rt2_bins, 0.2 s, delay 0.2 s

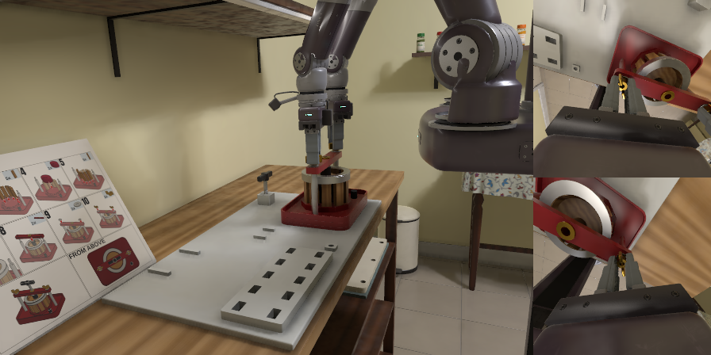R 388 -170 1029, 0 0 -100, 64 -77 0, 17. L 388 20 1028, -1 0 -100, 15 -99 0, 16. Base. Camera 80 936 1222, 42 -88 -24, -91 -42 -5

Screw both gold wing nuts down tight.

0 127 128 127 127 127 211 131 128 128 128 129 129 209 131 128 128 128
